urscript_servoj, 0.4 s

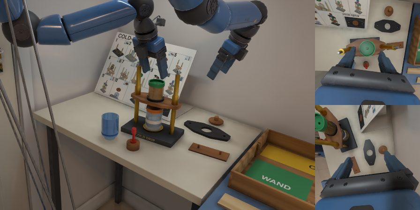R joints 7 43 48 21 -93 84, 667 -204 238, 0 37 -93, 100 0 0, 94. L joints -38 12 97 -11 -90 -150, 499 -52 238, 37 -4 -93, -10 -100 0, 67. Torso joints 817. Base. Camera -289 -592 540, 76 50 -40, 58 -81 8
servoj([0.1188, 0.7489, 0.8308, 0.3751, -1.6270, 1.4630]) # right
rq_move(0) # right
servoj([-0.6572, 0.2108, 1.7005, -0.1982, -1.5771, -2.6185]) # left
rq_move(72) # left
set_torso([0.817])
set_base([0.000, 0.000, 0.0000])

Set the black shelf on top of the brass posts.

servoj([0.1177, 0.7457, 0.8388, 0.3745, -1.6303, 1.4655]) # right
servoj([-0.6528, 0.0997, 1.9610, -0.1785, -1.6985, -2.6467]) # left
rq_move(31) # left
set_base([0.000, 0.000, -0.0001])
